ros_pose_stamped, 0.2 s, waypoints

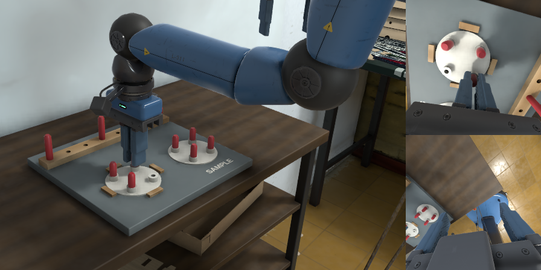R 525 83 239, 0 0 -100, 0 -100 0, 94. L 397 443 50, 0 0 -100, 86 50 0, 11. Base. Camera -366 613 493, 83 -33 -45, -34 -94 5
right_pose: {position: {x: 0.5254, y: 0.0830, z: 0.2392}, orientation: {x: -1.000, y: 0.000, z: -0.001, w: 0.001}}
right_gripper: {position: 0.0940}
left_pose: {position: {x: 0.3969, y: 0.4429, z: 0.0499}, orientation: {x: 0.499, y: 0.867, z: 0.001, w: 0.002}}
left_gripper: {position: 0.0115}
base: {forward: 0.0000, left: 0.0000, turn_left: 0.000}

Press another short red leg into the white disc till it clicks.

right_pose: {position: {x: 0.5255, y: 0.0834, z: 0.2388}, orientation: {x: -1.000, y: 0.000, z: -0.001, w: 0.001}}
left_pose: {position: {x: 0.3964, y: 0.4425, z: 0.0473}, orientation: {x: 0.499, y: 0.867, z: 0.000, w: 0.001}}
left_gripper: {position: 0.0305}
base: {forward: -0.0001, left: -0.0001, turn_left: 0.000}
